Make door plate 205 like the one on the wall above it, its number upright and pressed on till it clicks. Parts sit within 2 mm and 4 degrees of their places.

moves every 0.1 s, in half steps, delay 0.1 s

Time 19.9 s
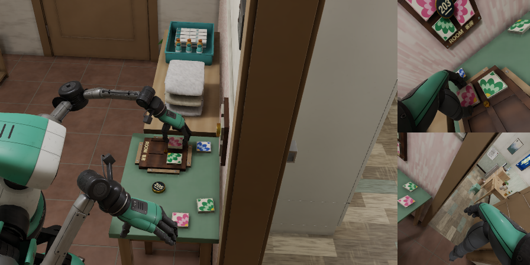C540 R478712403501600500600499506096t515488623i521606624m504606625r487607622l472604602e412717350 L488771553502600499400502505051t515485624i524420625m506420625r490458556l478459551e386744587

L500512498502500500500
L500512500502500500500
L500512500
L500510500
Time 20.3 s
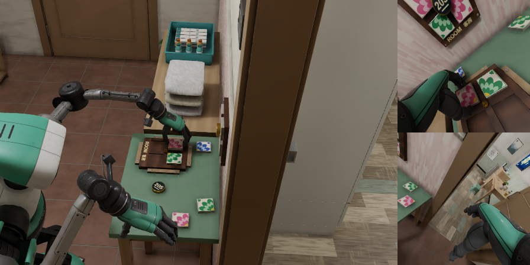C540 R478712403501600500600499506096t515488623i521606624m504606625r487607622l472604602e412717350 L488773553502600501400502505051t515485624i524420625m506420625r490458556l478459551e386744587

L500508500
L498506500
hold
hold
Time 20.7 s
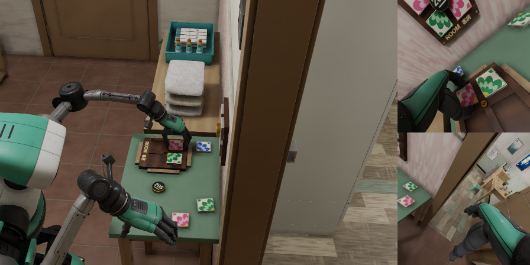C540 R478712403501600500600499506096t515488623i521606624m504606625r487607622l472604602e412717350 L488775553502600501400502505051t515485624i524420625m506420625r490458556l478459551e386745587

hold
L500500500t501483497i499509499m500509498r500499500
L500498500t500494500i500503500m500503500
Lt500501500i500499500m500499500r500501500
Lt500501500i500499500m500499500r500501500
L500498500t500501500i500498500m500498500
Lt500502500i500497500m500498500
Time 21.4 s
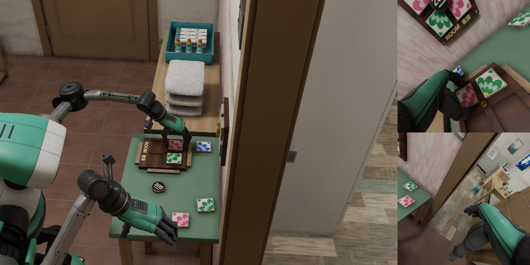C540 R478712403501600500600499506096t515488623i521606624m504606625r487607622l472604602e412717350 L488775553502600501400502505054t515487624i524418625m506418625r490458556l478459551e386745587

L500494500t500506500i500495500m500495500r500500501l500501501
L500490500t500508500i500494500m500494500r500502503l500501504
L500482500t500506500i500496500m500496500r500501506l500501503
L500474496l501501506
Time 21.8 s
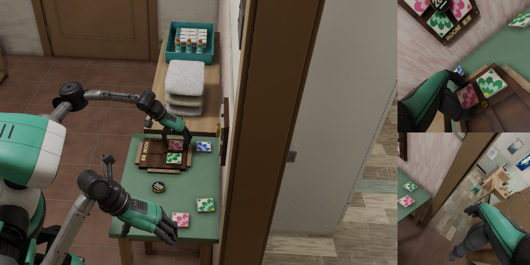C540 R478712403501600500600499506096t515488623i521606624m504606625r487607622l472604602e412717350 L488774553502600501400502505062t515491624i524414625m506414625r490459557l478459552e386745587

L505468482500508498500r500500503l501501504
L511468467500520498500r500500502l501501504
L521480439500536496500r500500502e533486489
L531492414502550494500r500500502
